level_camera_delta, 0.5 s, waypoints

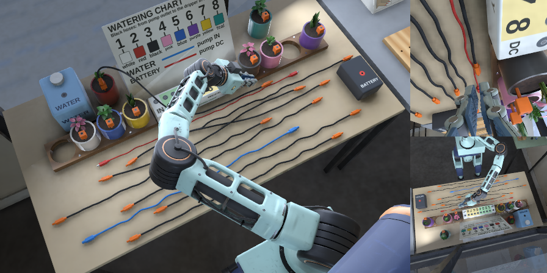R 147 1098 689, 61 71 36, -52 0 86, 6. Base. Camera 1200, -1 92 40, 100 1 0

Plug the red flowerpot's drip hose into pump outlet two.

R601574566500480500494 B500500500
